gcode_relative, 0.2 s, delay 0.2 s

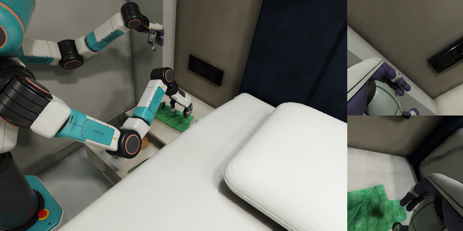R 718 -209 220, -8 9 -99, 71 -70 -12, 30, tips 15 25 122, 21 70 123, 4 70 123, -12 71 120, -27 72 107. L 777 -3 448, 16 2 -99, -98 -13 -16, 33, tips 15 -22 122, 21 -69 123, 4 -70 123, -12 -71 119, -28 -73 107. Camera 28 -778 1035, 55 48 -69, 69 -73 4

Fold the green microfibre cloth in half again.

T1 G91 G1 X6.7 Y-13.2 Z-8.9 A0.2 B0.4 C-0.9 S30.3
T2 G91 G1 X-20.5 Y-3.4 Z-41.2 A0.1 B0.9 C0.7 S29.9
T2 M100 (thumb) 0.1 1.6 0.6
T2 M100 (index) 0.0 -2.1 0.0
